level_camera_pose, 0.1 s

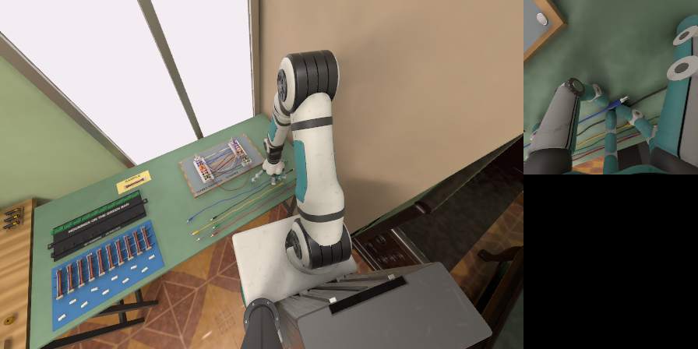R 62 831 490, 4 100 -6, 57 -8 -82, 16, tips 0 -17 133, 113 -37 129, 9 13 133, -9 13 133, -113 -36 129. Base. Camera 832, 0 85 52, 100 0 0
R515708372504600494557492418016t500500500i500500500m500500500r500500500l500500500 B500500500

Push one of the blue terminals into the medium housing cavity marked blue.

R516708372504600494557493418017m500501500
